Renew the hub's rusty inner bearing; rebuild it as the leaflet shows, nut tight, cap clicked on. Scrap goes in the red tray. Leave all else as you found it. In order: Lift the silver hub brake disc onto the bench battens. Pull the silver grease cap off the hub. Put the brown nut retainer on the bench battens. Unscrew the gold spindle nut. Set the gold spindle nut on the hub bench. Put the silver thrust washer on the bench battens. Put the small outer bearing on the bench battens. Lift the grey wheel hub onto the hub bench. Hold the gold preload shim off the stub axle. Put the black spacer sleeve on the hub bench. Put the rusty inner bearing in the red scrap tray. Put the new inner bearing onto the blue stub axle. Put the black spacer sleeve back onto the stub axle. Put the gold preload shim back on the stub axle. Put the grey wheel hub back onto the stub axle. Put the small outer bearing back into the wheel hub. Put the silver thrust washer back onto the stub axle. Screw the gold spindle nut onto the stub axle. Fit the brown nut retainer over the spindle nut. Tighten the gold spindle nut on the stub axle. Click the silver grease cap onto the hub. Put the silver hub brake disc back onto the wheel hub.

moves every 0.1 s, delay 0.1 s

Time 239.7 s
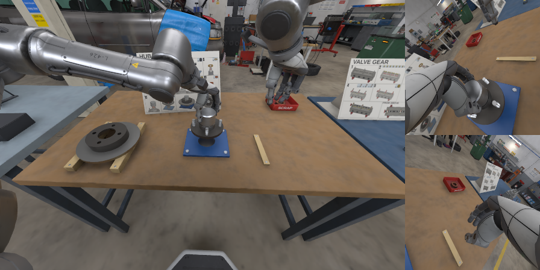C542 R558550348500600500588500548027t515529634i525572635m507572635r489544572e604480287 L504568351500600500434500425051t513484634i527417635m507416635r489453560e399510316

Lt508439471
Lt508439471
Lt508439472
Lt508439471
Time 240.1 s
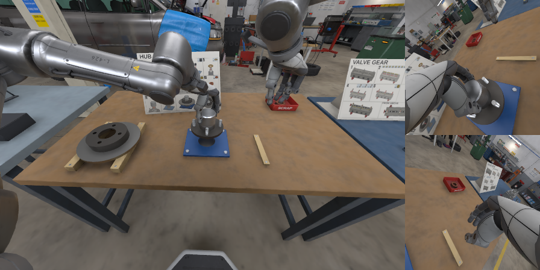C542 R558550348500600500588500548027t515529634i525572635m507572635r489544572e604480288 L504569351500600500434500425051t513484634i527417635m508416635r489453560e399511316

L500505499t504459489i497520496m499519495
L500502499t500493500i499504500m500504500
L500499499t500501500i500499500m500500501
Lm500499500
Lt500499500i500499500
Lt500499500i500499500m500499499
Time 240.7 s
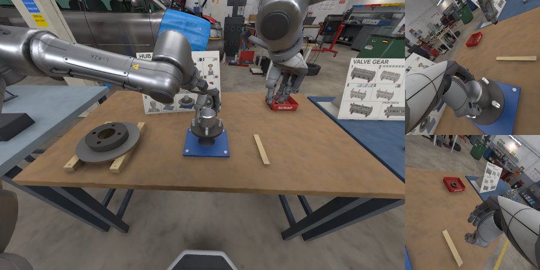C542 R558550348500600499588500548027t515529634i525572635m507572635r489544572e604480287 L504568351500600500434500425056t512488634i527416636m508415636r489453560e399510316

Lt500502499i500496500m500496499
Lt499505499i499492500m500492500r500502504
Lt499507499i499490500m499490500r500501506
Lt499503500i499494500m499494500r500501506
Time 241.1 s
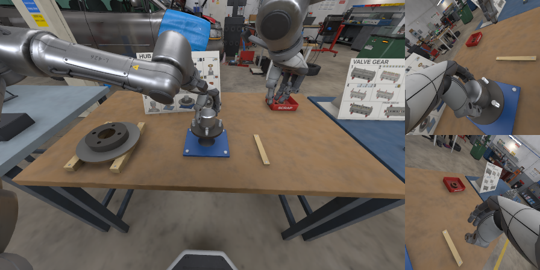C542 R558550348500600500588500548027t515529634i525572635m507572635r489544572e604480287 L504568351500600500434500425062t512489633i527411636m508411635r489454561e399510316

Lt500500501i499499500m499499500r500501506
Lt500498501i499502500
Lt500498500i500503500m500503500r500502504
R497495499 L500492499t501497500i500501500
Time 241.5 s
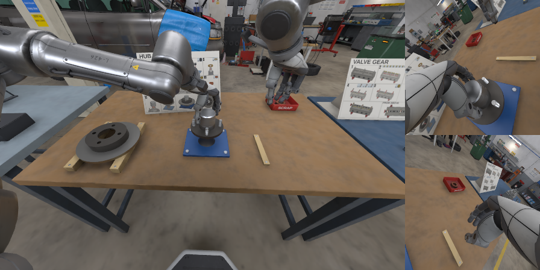C542 R558550348500600500588500548027t515529634i525572635m507572635r489544572e604480287 L504568351500600500434500425070t512492634i526406636m507405635r489456569e399510316

R490486499500501502500 L500476499t501494500i500504500m500505500e502485494
R479481499500503505500 L495461499499498500500t501491500i500507500m500508500e499477488
R465486498499505509500e480494510 L483456499497492498500t502490500i500510500m500510500e490478481
R455495498498507511500e474498515 L468463500494486497500t502490500i500511500m500511500e480485477
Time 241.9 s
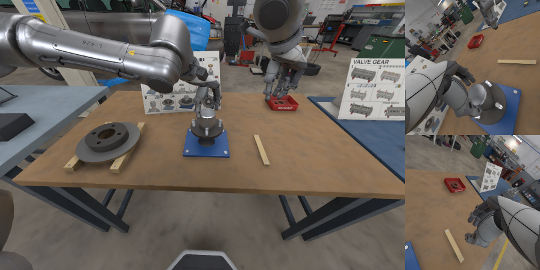C542 R554546348497600500589503546027t515529634i525573635m507572635r489544572e602478287 L504560351500600499434499425059t513486634i526411636m507411635r489457571e399505313

R450499499497507511500e473501518 L454479501491480496500t502490500i500511500m500511500e470494475
R450500500497507511500e475503519 L446493501488477495500t501491500i500506500m500510500e466501473
R451500499498507512500e476503518 L444499500487475494500t500498500i500506500m500505500e464504472
R452500498498507513500e477504517 L443500499488475495500t500498500m500503500e466505471
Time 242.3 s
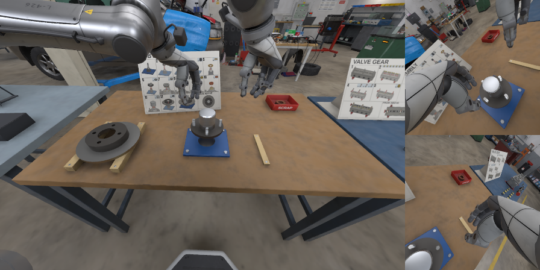C542 R534544348481598497591518536027t515529634i525573635m507572635r489544572e591477293 L487550351508599488456493411034t515474634i526424636m507424635r489457571e387501302

R452500498498507513500e477505516 L444500499488475496500t500495499i499505499m500503499r500500499e469506471
R453500498498507512500e476507516 L444500499488475496500t500501500i500501500m500501500r500499500e472507471
R453501499498506512500e477507515 L444501500488475495500t500499500e475507471
R453501499498507512500 L443501500488475495500t500491498i500505499m500504499r500500499
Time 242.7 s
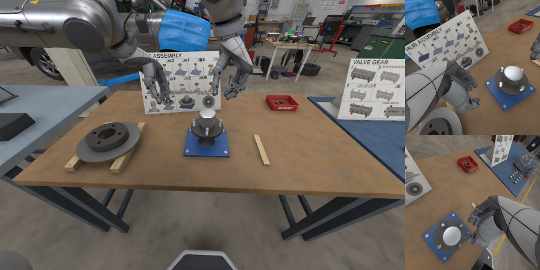C542 R513544347465594497590535526027t515529634i525573635m507572635r489544572e581479300 L464550350523594477489479403026t515471634i525428635m507428635r489457571e374504289

R452500498498507513500 L444500499487475495500t500499500i500499500m500499500r501500500
R452500498498507513500 L444501498487475496500i500499500
R453501498498507513500 L444501499488475496500r500500501
R454502499498507512500e476509511 L444501499488475496500
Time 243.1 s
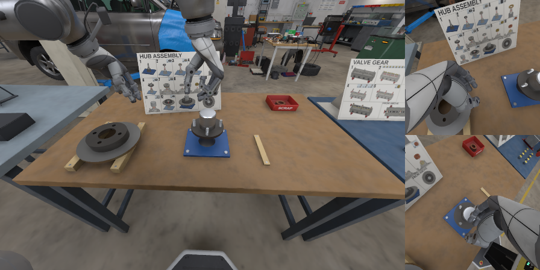C542 R492544347449586498585550516027t515529634i525573635m507572635r489544572e571482305 L441550350541587472521461410025t515469633i525428635m507428635r490456571e364507276

R453504498498507512500e475510510 L444501498487475495500
R453508498498507512500e476513511 L444501497487475495500
R455514498498507512500e478516513 L444501497488475496500
R458520499499506512500e480518514 L444501498488475496500
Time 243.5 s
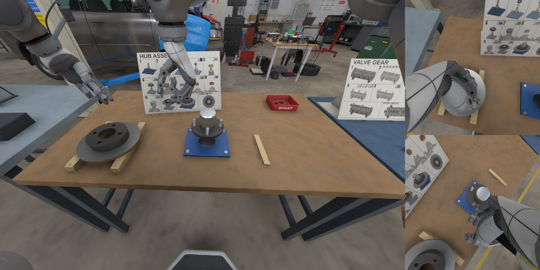C542 R471546347436577501577564505027t515529634i525573635m507572635r489544572e561485309 L418550350558578475546444431027t515471634i526428635m507427635r489456571e359511265

R462527498499505511500e481520514 L444502498488476496500
R467533498499505510500 L445505497487476495500
R472539498499504508500 L445512497487475495500
R479544499499503506500 L446521497488475496500
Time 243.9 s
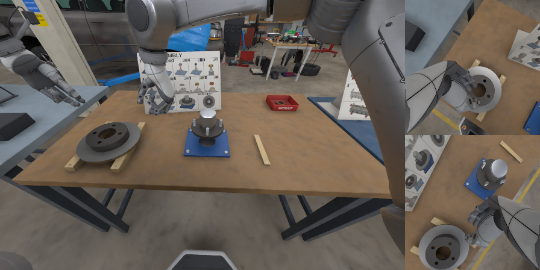C542 R454557347426567505567574498027t515529634i526573635m507572635r489544572e553493314 L395551349571569485560430461027t515471634i526428635m507427635r489456571e356513259

R486547499499502505500 L450533497489477497500
R492546498500502504500 L458545497490481497500
R497541499 L470553498493486498500
R500531499e493515506 L481554498496491499500e499506504
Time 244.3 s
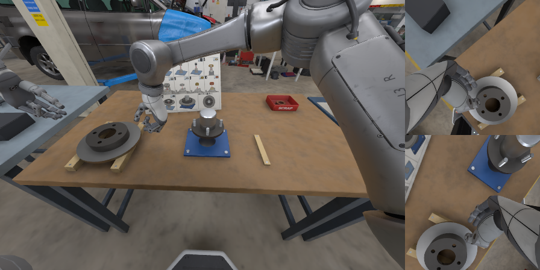C542 R446575346422562507562579494027t515529634i525573635m507572635r489544572e548503320 L375564349578562499562422494028t515471634i526428635m507427635r489456571e355517257

R501516498 L491545498498495500500
L497530498
L500514498
L501503499
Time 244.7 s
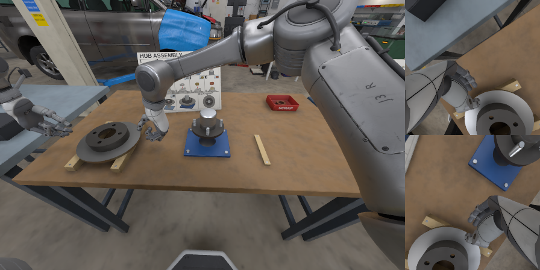C542 R446584346421561508561579494027t515529634i525573635m507572635r489544572e547506321 L370583348579561503561421503028t515471634i526428635m507427635r489456571e354519258

hold
hold
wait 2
L502498499
R502499499
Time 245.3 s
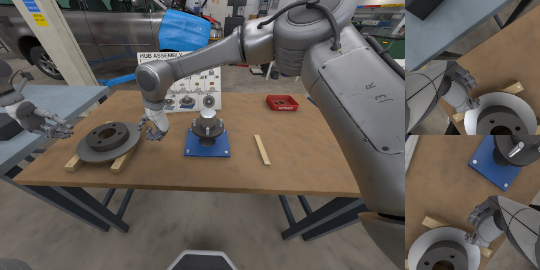C542 R446584346422562508561579494027t515529634i525573635m507572635r489544572e547506321 L369584349579561503561421503028t515471634i526428635m507427635r489456571e354519258

L502498498
hold
hold
R499513499 L502513500
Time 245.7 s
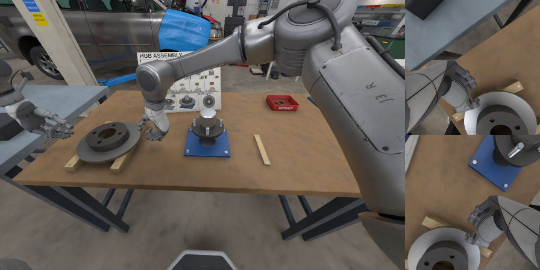C542 R446584346422562508561579494027t515529634i525573635m507572635r489544572e547506321 L370584348579561503561421503028t515471634i526428635m507427635r489456571e354519258

R496526500 L505526500
R488526500 L512526499
R480517500 L520515499
R476507498 L526505498
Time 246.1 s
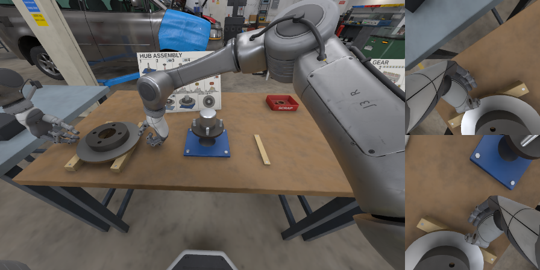C542 R443592347422562507561579494027t515529634i525573635m507572635r489544572e544511323 L372592348579561503561421503028t515471634i526428635m507427635r489456571e354520259

R477501498 L526500497
R486499499m500502501 L516499498m500499501
L506500499
Rm500503501 L502499500
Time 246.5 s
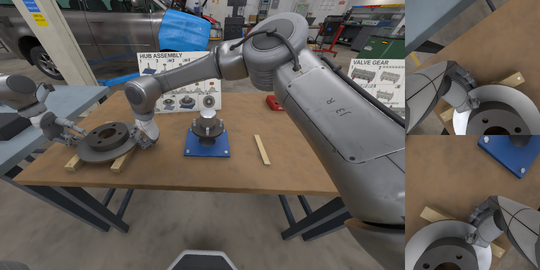C542 R434594347422562507562579494027t515529634i525573635m507571635r489544572e535515322 L381594348579562503562421503027t515471634i526428635m507428635r489456571e354520259

hold
Rt500501500i500498500m500499500 Lt500499500i500502500m500501500
Rt501504500i500495500m500496500 Lt501496500i500505500m500505500
hold
Rt501504500i500495500m500495500 Li500505500m500505500
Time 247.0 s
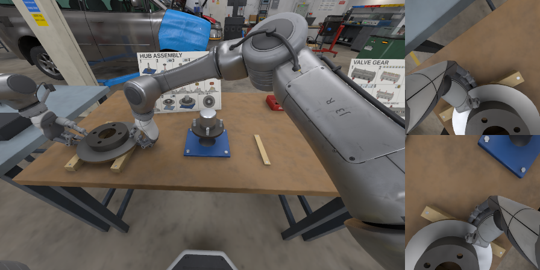C542 R434594347422562508561579494026t515529634i526572635m506571635r489544572e535515322 L381594348579562503562421503026t515471634i526429635m507429635r489456571e354520259

Rt500503500i500495500m500495500 Lt500497501i500505500m500505500
Rt500503500i500495500m500495500 Li500505500m500505500
Rt500503501i500495500m500495500 Lt501496500i500501500m501500500
Rt500503501i500499500m500500499 Lt501494500
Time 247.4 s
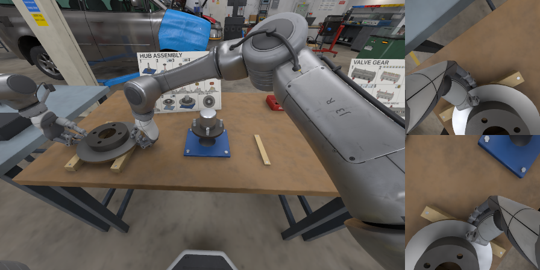C542 R434594347422562508561579494014t516535634i526565636m507565636r489544572e535515322 L381594348579561503561421503015t516466635i526435636m507435636r489456571e354520259

Rt501510497i499494498m500494497r500500499 Lt500498499i500502499m500502499
R500499499t504532485i497483492m499484491r500500497 Lt502478492i498514495m499514494r500500498
Rt507548469i495472486m498473484 Lt505459478i495525489m498524487r500500497
Rt508551465i494470484m498472482r500500497 Lt508447464i494531484m497530481r500500497
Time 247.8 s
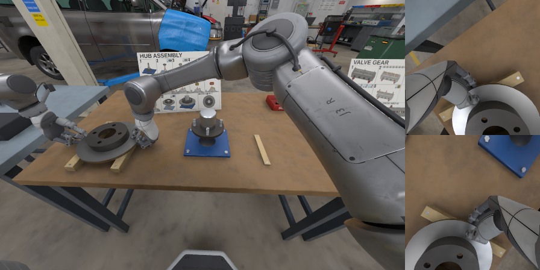C542 R434594347421561508561579494010t516538634i526563635m507564635r489544571e535515322 L381594348579561503561421503011t516462634i526435635m507436636r489456571e354520259

Rt508549466i494470484m498471482r500500497 Lt508449465m498529482r500500497
Rt507548468i495469484r500500497 Lt507451467i500531484r500500497
Rt507547468r500500497 Lt507452467i497531484r500500497
Rt507547468r500500497 Lt507453468m498530481r500500497
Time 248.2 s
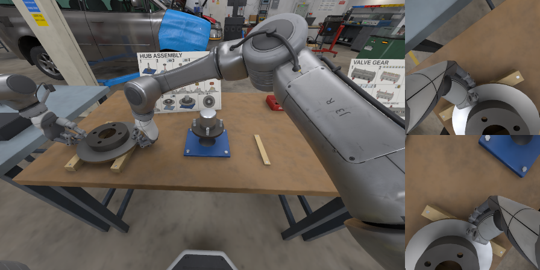C542 R434594347421561508560579494006t517541632i525563635m507563635r489544567e536515323 L381594348580561503561420502006t517458633i524436635m507436635r489456567e354520259

Rt507547468r500501497 Lt506453468r500499497
R501498499t507547468r500501497 L500498499t506453468r500499497
R497492499t507547468r500501497 L504492499t506453468r500499497
R493484500t507547468r500501498 L508483499t506453469r500499498
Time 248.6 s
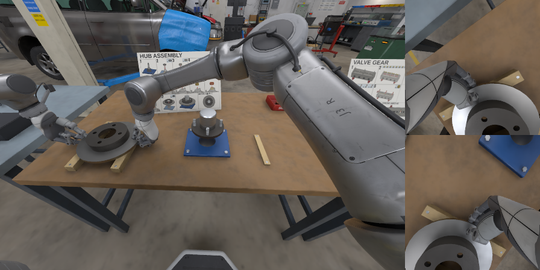C542 R434594347421561508560580495006t517541632i525563635m507563635r489544563e536515323 L381594348580560503560420503006t517458632i525436635m507437635r489456564e354520259

R493471499t506545470i494467483m498469480 L509471499t505455470m498531480r500499498
R495457498t507543469i494467483m498469480r500502499 L509458498t507455468i495532484m498530481r500498499
R497445497t506540471 L510447498t507457469
R501440497t506539471e499475489 L512442498t506458469
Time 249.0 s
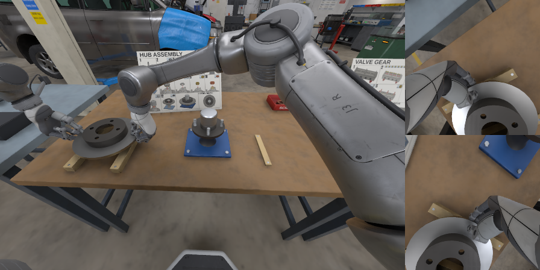C542 R433586346422562507562579494003t519549629i526569637m507567637r489546561e536511320 L383585347579561503561421503004t518453630i525433636m507434637r489454560e354519256

R509439498t506539471e506473489 L519441500t506459470
R519441499t506539472e514474490 L528443500t506460471
R532448499t506539472 L541449501t506460471m498533480
R542456499t506539472 L551457500t506460471e509486517
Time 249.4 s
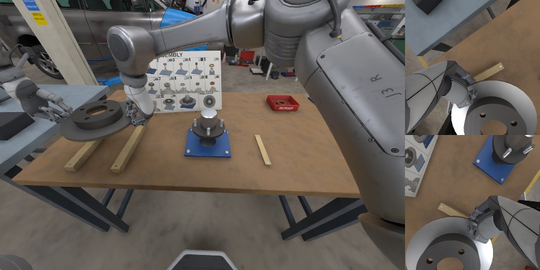C542 R438564347422562508562579494003t519549629i527569637m507567637r489547560e542499316 L388564348579561504561421503003t519451630i525431636m507433637r489453560e356516256

R551468499t506539472 L560469500t506460471e511484520
R556478500t506539472 L565479501t506460471e511487522
R558487500t506539472 L567488500t506460471e513489527
R559491500t506538472 L567492500t506461471e515488528
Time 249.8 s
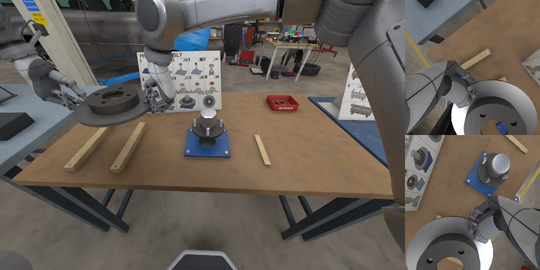C542 R455554347421561508561579494003t519549629i527569637m507567637r489547560e562492314 L406553349579561503561421503003t519451629i526431636m507433637r489453560e358511262

R560493499t506538472 L568494500t506461471
R560492499t506538472 L568494499t506461471
R560493499t506538472 L568494499t506461471
R560493500t506538472e546504483 L568494499t506461471
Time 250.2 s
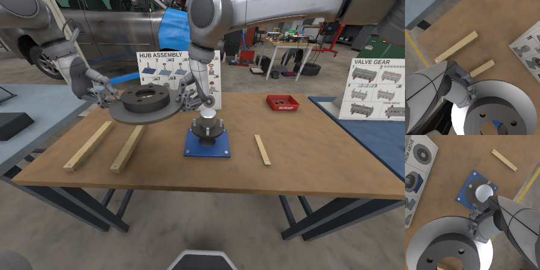C542 R484552348421561508561579494003t519549629i527569637m507567637r489547560e585493309 L435552350579561503561421503003t519451629i526431636m507432637r489453560e364506272

R560493500t506538472e544504480 L568494500t506461471
R559493499t506538472e542506479 L567494499t506461471i494536483m498533479
R558495499t506538472e540509478 L566496499t506461471
R555499499t506538472 L563500499t506461472
